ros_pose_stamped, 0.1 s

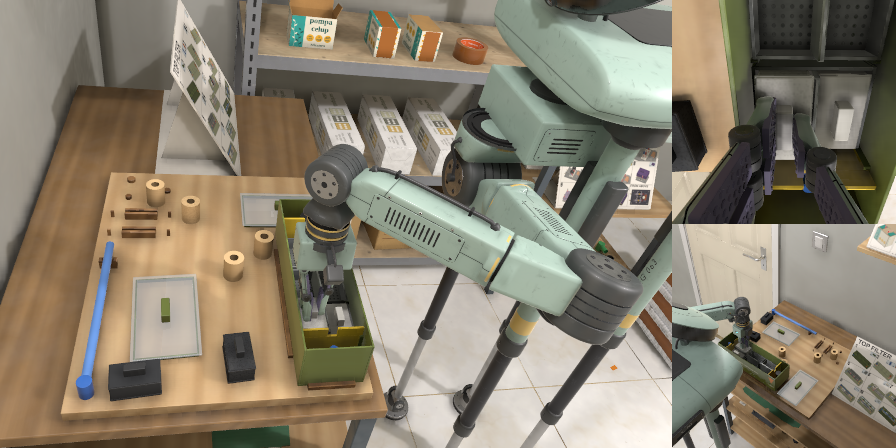R 544 169 104, 0 7 -100, -100 0 0, 11. Base. Camera 730 754 779, -24 -74 -63, -97 18 16
pose: {position: {x: 0.5444, y: 0.1690, z: 0.1041}, orientation: {x: -0.705, y: 0.708, z: 0.025, w: 0.028}}
gripper: {position: 0.0111}
base: {forward: 0.0000, left: 0.0000, turn_left: 0.000}

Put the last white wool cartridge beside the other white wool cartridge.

pose: {position: {x: 0.5450, y: 0.1734, z: 0.0939}, orientation: {x: -0.706, y: 0.708, z: 0.003, w: 0.004}}
gripper: {position: 0.0003}
base: {forward: -0.0002, left: 0.0002, turn_left: 0.000}
